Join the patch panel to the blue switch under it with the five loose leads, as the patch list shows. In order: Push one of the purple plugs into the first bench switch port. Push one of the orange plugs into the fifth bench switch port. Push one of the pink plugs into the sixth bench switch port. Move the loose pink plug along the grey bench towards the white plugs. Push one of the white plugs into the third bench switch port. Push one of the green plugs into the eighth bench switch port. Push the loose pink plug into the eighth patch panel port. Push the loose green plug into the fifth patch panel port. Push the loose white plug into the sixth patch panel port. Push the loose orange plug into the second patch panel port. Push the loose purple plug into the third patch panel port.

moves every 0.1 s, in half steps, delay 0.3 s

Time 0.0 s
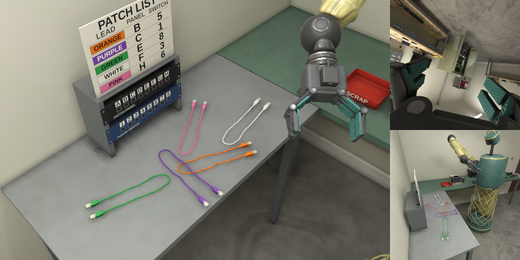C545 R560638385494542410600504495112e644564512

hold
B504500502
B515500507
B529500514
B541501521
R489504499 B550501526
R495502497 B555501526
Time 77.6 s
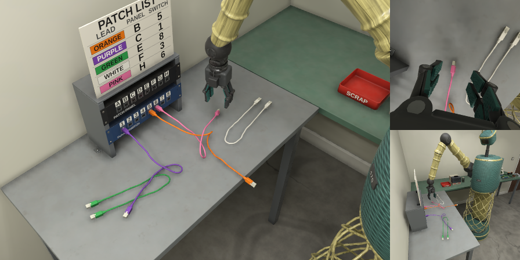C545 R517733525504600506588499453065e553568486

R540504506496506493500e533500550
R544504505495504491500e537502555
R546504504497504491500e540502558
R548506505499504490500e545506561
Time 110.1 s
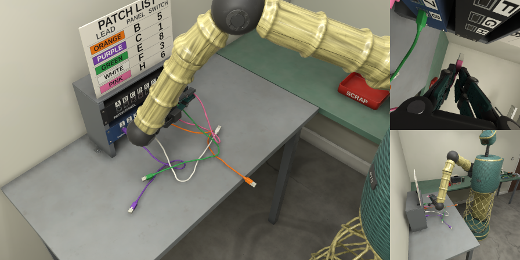C545 R486708504557503582502400502011e521604450

R496498506e498502494
hold
R501500504
hold
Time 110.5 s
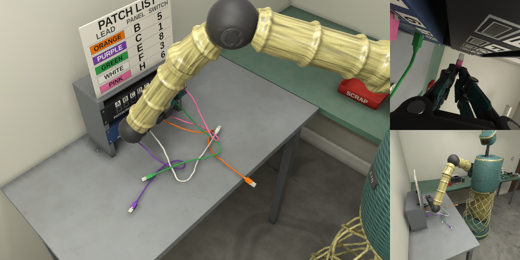C545 R480708509557500582500400500011e518612447

hold
hold
R501500502
hold
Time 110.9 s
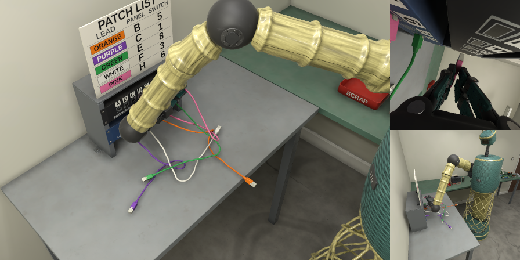C545 R480708509557500582500400500011e518611447

hold
hold
hold
hold
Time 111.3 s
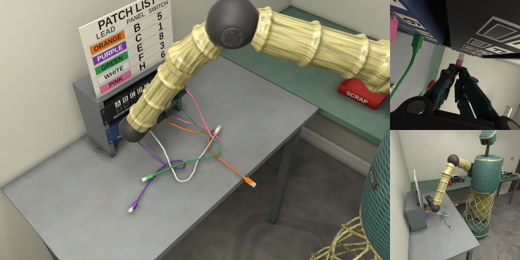C545 R480708510557500582500400500011e518612447

R498494494
R494492494
R494494496
R494498502502500499500
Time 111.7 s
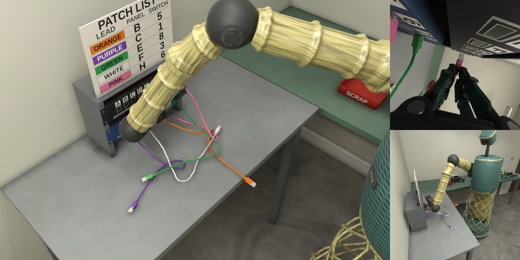C545 R480708510557500582500400500011e518612447

R494500506
R492500509
R490498509
R492500509
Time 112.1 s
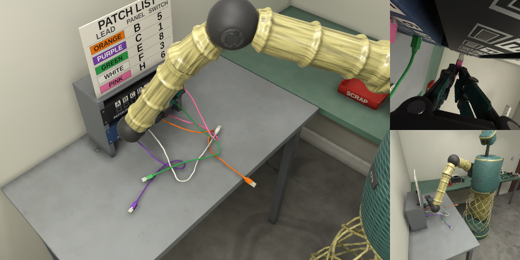C545 R479707509557500582500400500011e518612446

R496500506
hold
hold
R487498513
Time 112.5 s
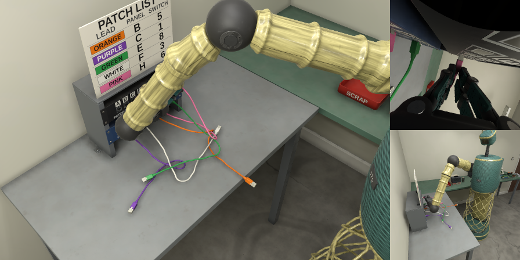C545 R477707511557500582500400500011e517613447

R478498522
R481498519
hold
hold
R496498508500496500510
